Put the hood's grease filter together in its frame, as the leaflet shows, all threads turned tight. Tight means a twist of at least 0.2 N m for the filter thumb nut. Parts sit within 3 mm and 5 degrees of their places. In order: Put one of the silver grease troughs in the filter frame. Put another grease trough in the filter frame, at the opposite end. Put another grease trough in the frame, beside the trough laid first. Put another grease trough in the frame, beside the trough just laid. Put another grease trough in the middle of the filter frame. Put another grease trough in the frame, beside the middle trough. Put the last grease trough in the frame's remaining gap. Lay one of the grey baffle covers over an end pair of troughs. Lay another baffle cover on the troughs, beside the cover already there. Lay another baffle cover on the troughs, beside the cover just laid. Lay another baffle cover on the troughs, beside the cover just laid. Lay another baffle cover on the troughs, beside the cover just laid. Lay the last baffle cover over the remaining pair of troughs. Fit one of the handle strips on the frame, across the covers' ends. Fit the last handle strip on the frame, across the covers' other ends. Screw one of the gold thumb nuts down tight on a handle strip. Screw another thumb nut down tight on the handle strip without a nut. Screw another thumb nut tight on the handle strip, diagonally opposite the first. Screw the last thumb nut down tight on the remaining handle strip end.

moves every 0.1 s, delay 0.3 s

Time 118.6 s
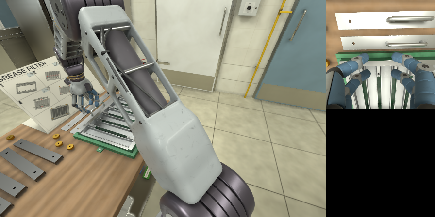C538 R406609395502600500535499594041t519471646i518529646m482529646r482471646e463505334

R447501457
R447501457
R448502458
R451501460
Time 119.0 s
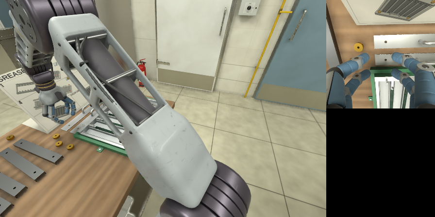C538 R384609378501600500536499593041t519471646i518529646m482529647r482471646e452508326

R459502466
R469502475
R481501485
R491500493
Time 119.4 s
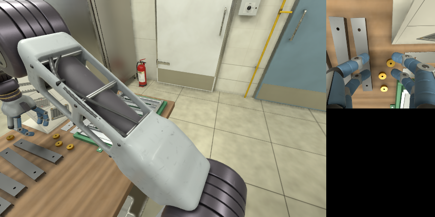C538 R363610361501600500536499593041t519471646i518529646m482529647r482471646e440516318

hold
R500500500
hold
R500501501
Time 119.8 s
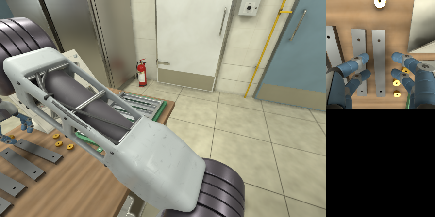C538 R353610354501600500536499593041t519471646i518529646m482529647r482471646e435521315

R501507500
R501515499
R502524498
R502529498
R502528499
